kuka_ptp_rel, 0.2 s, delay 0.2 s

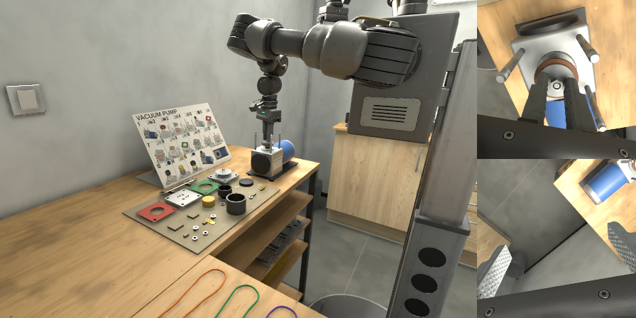R joints 170 37 -125 119 -83 60 -173, 337 -302 532, 0 0 -100, 53 85 1, 110. L joints 101 -8 -109 88 -70 12 67, 475 -45 160, 0 0 -100, 88 -48 0, 19. Torso joints 820. Base. Camera -8 886 444, 53 -78 -34, -83 -56 0

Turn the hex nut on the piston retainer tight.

R: PTP_REL {A1 0.06, A2 0.00, A3 -0.06, A4 -0.06, A5 -0.08, A6 0.03, A7 -0.14}
L: PTP_REL {A1 0.35, A2 -0.26, A3 -0.48, A4 -0.04, A5 0.41, A6 0.35, A7 25.11}
